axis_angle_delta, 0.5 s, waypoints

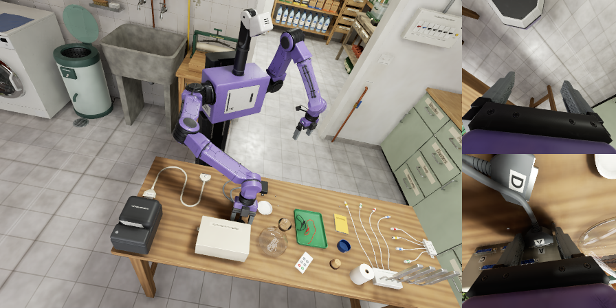R 665 -288 868, 28 -21 -94, 59 80 0, 64. L 391 274 965, 0 0 -100, 0 100 0, 94. Base. Camera 980 -683 1790, -54 44 -72, 49 86 16

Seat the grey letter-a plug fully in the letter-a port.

right position: -1.9 0.9 2.2; rotation: 0.01 0.22 0.97 4.1; gripper: 4.4
left position: 0.1 -0.1 -0.1
base: 0.0 0.0 0.0
